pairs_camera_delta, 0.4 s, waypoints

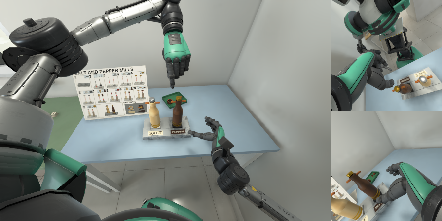R 147 66 478, -54 -27 80, 79 -48 38, 90, tips 15 -6 124, 21 99 126, 4 99 125, -12 99 122, -28 104 102. L 18 -108 389, 3 71 70, -13 -69 71, 32, tips 15 -14 124, 15 -80 126, 6 -44 74, -10 -40 66, -22 -39 59. Base. Head 21 40. Camera 529, -3 -71 -70

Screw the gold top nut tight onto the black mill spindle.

R: position x=+7 y=+1 z=-11 rotation rx=+0.0 ry=-0.1 rz=+0.0 thumb thumb_x=+0 thumb_y=+0 thumb_z=+0 index index_x=+0 index_y=+1 index_z=+0 middle middle_x=+0 middle_y=+0 middle_z=+0 ring ring_x=+0 ring_y=+0 ring_z=+0 little little_x=+0 little_y=-4 little_z=+3 | L: position x=+0 y=+0 z=+1 grip=-1 thumb thumb_x=+0 thumb_y=+0 thumb_z=+0 index index_x=+0 index_y=+0 index_z=+0 middle middle_x=+0 middle_y=+0 middle_z=+0 ring ring_x=+0 ring_y=+0 ring_z=+0 little little_x=+0 little_y=+0 little_z=+0 | head pan=-0.1 tilt=+0.0
